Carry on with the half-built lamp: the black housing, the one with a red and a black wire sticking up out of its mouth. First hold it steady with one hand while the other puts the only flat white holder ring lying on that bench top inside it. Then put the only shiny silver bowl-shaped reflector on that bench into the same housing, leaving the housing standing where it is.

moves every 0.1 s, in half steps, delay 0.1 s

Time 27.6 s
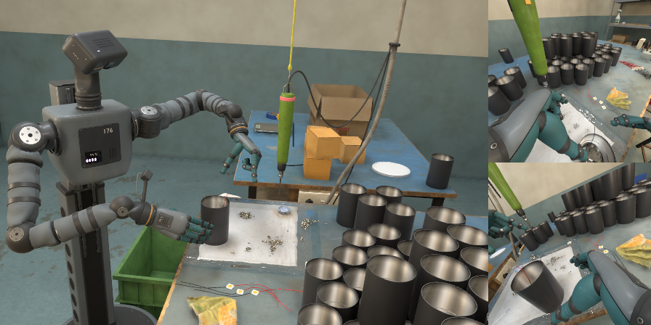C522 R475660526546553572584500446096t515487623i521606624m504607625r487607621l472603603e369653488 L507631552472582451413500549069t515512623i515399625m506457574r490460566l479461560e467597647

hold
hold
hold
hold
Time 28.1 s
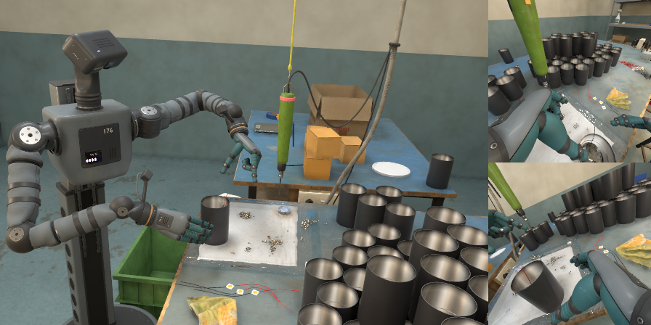C522 R475660526546553572584500446096t515487623i521606624m504607625r487607621l472603603e369653488 L507631552472582451413500549069t515512623i515399625m506457574r490460566l479461560e467597647

hold
hold
hold
hold
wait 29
done
